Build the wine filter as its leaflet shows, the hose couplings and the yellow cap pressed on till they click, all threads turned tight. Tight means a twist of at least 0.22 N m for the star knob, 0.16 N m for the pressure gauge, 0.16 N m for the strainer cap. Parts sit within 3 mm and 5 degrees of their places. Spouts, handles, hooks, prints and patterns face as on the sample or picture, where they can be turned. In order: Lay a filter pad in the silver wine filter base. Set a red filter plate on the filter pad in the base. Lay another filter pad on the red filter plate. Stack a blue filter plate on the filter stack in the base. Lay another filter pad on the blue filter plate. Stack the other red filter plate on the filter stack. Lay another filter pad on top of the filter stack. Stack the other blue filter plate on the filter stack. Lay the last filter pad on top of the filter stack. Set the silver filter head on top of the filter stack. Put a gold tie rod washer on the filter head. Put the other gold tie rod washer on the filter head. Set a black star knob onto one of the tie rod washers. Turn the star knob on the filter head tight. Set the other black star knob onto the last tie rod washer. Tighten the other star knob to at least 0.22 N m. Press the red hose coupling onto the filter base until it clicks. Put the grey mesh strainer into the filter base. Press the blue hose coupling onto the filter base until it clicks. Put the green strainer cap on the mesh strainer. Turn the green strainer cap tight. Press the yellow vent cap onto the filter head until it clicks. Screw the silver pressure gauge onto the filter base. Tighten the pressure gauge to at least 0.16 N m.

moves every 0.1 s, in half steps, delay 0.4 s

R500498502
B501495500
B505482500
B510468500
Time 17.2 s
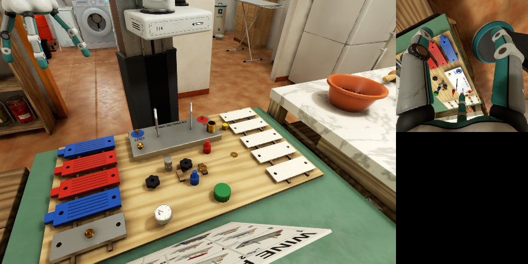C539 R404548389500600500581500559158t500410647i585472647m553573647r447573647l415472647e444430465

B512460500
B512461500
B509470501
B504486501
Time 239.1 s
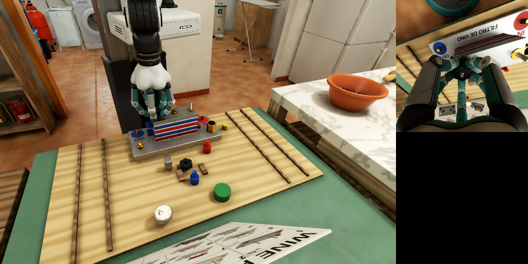C539 R470588381500600500557500418032t500476646i523493646m514520646r485519647l478493647e458438432

R500498502500606500500
R502498502500604500500
R500498502500604500500
R500498502500606500500
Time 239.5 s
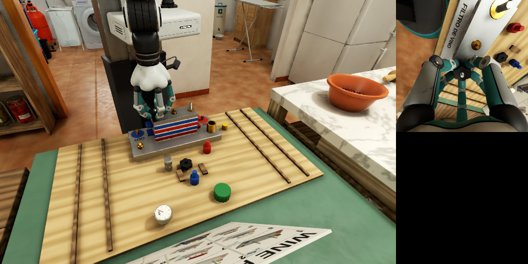C539 R470588381500600500480500402032t500476646i523492646m514519646r486519646l478493647e458438432

R500498500500606500500
R500498500500606500500m490487492r510487492l516503492
R500498500498604500500
R500498500498602500500
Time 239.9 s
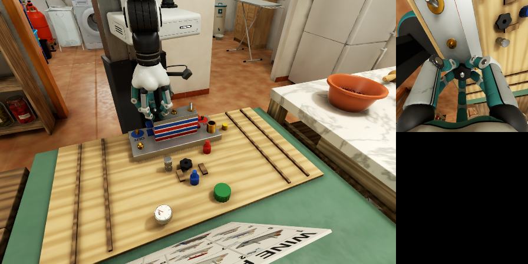C539 R470588381500600500416500445032t500476646i523492646m515519646r486519646l478493646e458438432

R500498500500598500500
R498498500500584498500
R498498502500566498500
R498498502500556500500
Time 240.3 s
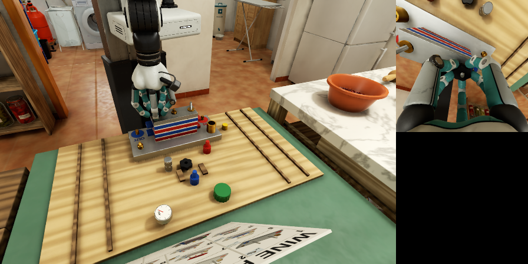C539 R470588381500600500402500522032t500476646i523493646m514520646r486519646l478493646e458438432

R498498502500552500500
R498498502500546500500
R498498502500538500500
R498498502500522500500
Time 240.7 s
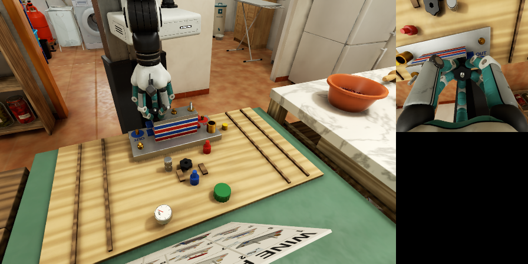C539 R470588381500600500431500572032t500476646i523493646m514520646r486519646l478493647e458438432

hold
hold
R498498502500498500500t500509496i488504494m493490494r508491494l512503494
Rt500503499i496501498m497496498r503497498l504501498
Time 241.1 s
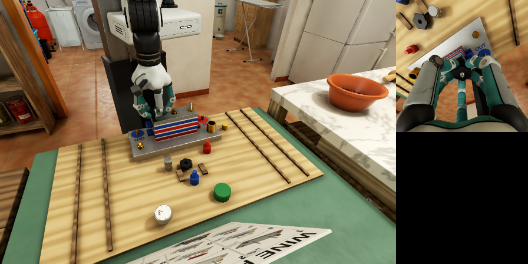C539 R470588381500600500457500590032t500476646i523493646m514520646r486519646l478493646e458438432

R498498502500498500500t500499500i500499500m500501500r500501500l499500500
R498498500500496500500
R498498500500486500500i501500500m501500500r500501500
R498498502500472500500t500499500m501500500r500501500l500500499
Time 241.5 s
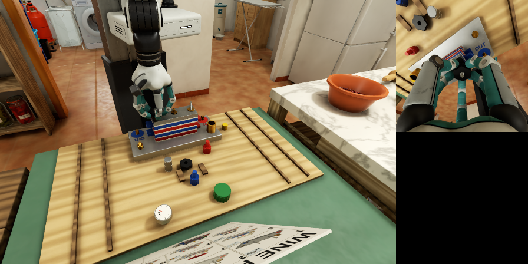C539 R470588381500600500458500591032t500476646i524492646m514520646r486519646l478492647e458438432

R498498502500460498500t500497500i503499500m502502500r499502500l498499500
R498498502500450498500i503499499r498503499l497499499
R498498500500446500500r499502500
R500498500500440500500r499501500l497500500
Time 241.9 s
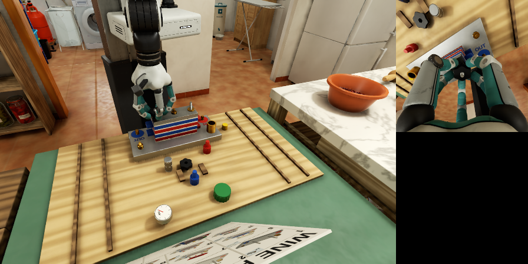C539 R470588381500600500451500587036t500474647i525492647m515521647r485521647l476492647e458438432

R500500502500424500500
R498500502500408500500i500500501r500501500
R498498502500400500500m500501500
R498498502500398500500
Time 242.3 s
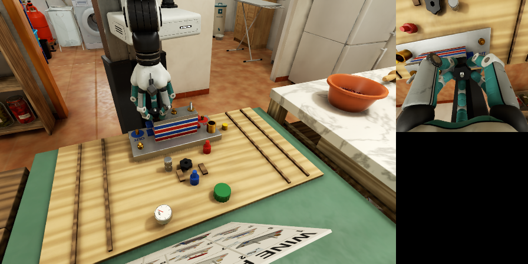C539 R470588381500600500421500562041t500471647i528491646m517523647r483523646l474491646e458438432

R498498502500396500500
R498498500500394500500
R498498500500394500500
R498498502500396500500
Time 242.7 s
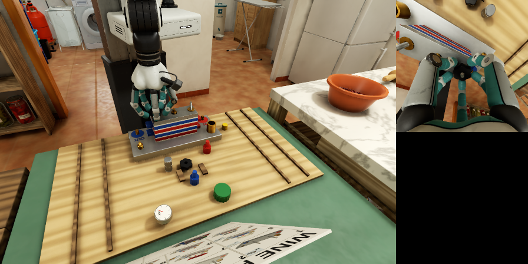C539 R470588381500600500400500497042t500471647i528491647m517524647r483524647l472491646e458438432

R498498502500396500500
R500498502500394500500
R500500500500394500500
R498500500500396500500
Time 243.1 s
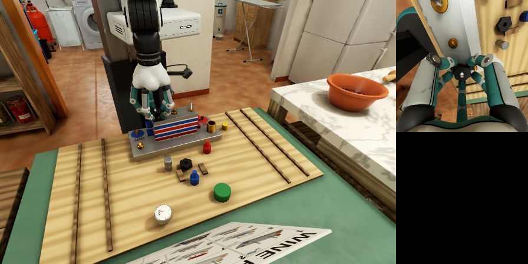C539 R470588381500600500433500426042t500471647i528491647m517524647r483524647l472491646e458438432

R498498502500396500500
R498498502500394500500
R498498502500394500500
R498498502500396500500
